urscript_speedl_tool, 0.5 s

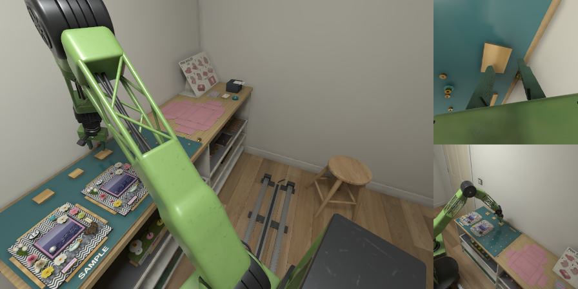R -605 609 721, -29 95 14, -95 -27 -13, 46. Base. Camera 671, 0 63 78, 100 0 0

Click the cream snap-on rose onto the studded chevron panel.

speedl(in_tool([-0.123, 0.032, 0.035, -0.07, -0.09, -1.34]), a=5)
rq_move(143)
set_base([0.000, 0.000, 0.000])
